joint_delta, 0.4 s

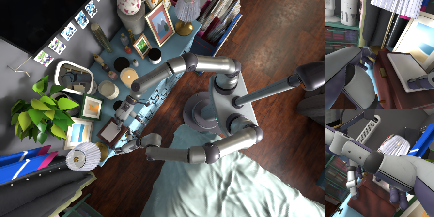R joints -9 51 55 59 26 -86, 758 -36 76, 47 39 -79, 60 52 61, 19, tips 136 22 46, 26 87 139, 5 28 83, -11 24 77. L joints -10 56 55 133 -18 -86, 793 40 35, 47 -60 -65, -78 -63 2, 106, tips 17 23 129, 30 -130 128, 5 -124 131, -18 -121 130. Camera 535 68 1096, -3 -13 -99, -97 24 0

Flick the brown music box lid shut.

R491489499462501542499t501500500i500501498m500500500r500501500 L501493510495504504500t501500500i500499500m500500500r500499500
